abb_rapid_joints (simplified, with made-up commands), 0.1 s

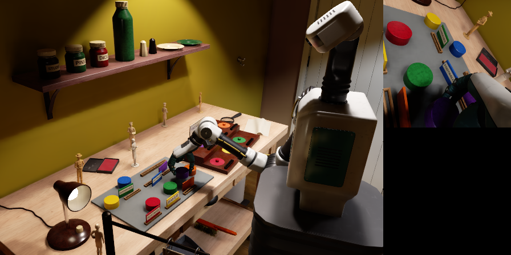R joints 12 15 109 28 -84 -16, 483 -257 937, 0 0 -100, 91 41 0, 48, tips 15 15 124, 24 78 125, 6 78 125, -10 41 57, -22 41 52. Torso joints 433. Base. Camera 93 863 1684, 27 -87 -42, -95 -31 2
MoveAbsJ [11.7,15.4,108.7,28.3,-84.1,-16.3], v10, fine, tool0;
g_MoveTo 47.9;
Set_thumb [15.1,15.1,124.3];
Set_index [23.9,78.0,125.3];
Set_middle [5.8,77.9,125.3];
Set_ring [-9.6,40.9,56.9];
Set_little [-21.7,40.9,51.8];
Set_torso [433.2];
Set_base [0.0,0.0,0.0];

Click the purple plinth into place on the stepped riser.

MoveAbsJ [11.3,28.3,111.5,43.9,-84.8,-17.2], v800, fine, tool0;
g_MoveTo 33.2;
Set_thumb [18.0,46.4,116.5];
Set_index [22.0,61.5,122.3];
Set_middle [5.8,61.5,121.0];
Set_ring [-9.7,41.3,56.1];
Set_little [-21.5,41.3,50.9];
